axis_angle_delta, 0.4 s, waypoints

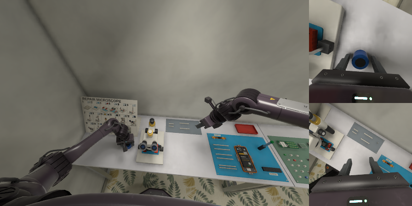R 499 -234 283, 27 18 -95, 59 -81 2, 54. L 441 230 19, 0 0 -100, -26 97 0, 66. Base. Head 5 48. Camera 135 6 836, 67 6 -74, 9 -100 0

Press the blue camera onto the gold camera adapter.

right position: 0.0 0.0 0.0
left position: 0.0 0.0 0.0; rotation: 0.41 -0.91 -0.01 0.4; gripper: 0.8
base: 0.0 0.0 0.0
